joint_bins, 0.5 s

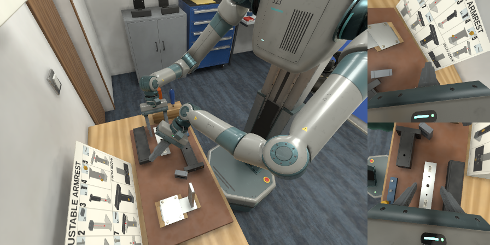R joints 18 28 -23 97 -131 89 -49, 561 -224 92, 10 34 -93, 96 -27 0, 78. L joints 57 11 -93 91 13 -74 -32, 675 -65 156, 69 -11 -72, 56 -54 62, 0. Torso joints 907. Base. Camera 782 343 809, -37 -56 -74, -83 56 -1

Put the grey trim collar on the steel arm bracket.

128 128 128 127 128 128 128 156 85 111 180 118 118 56 46 0 129 128 128 128
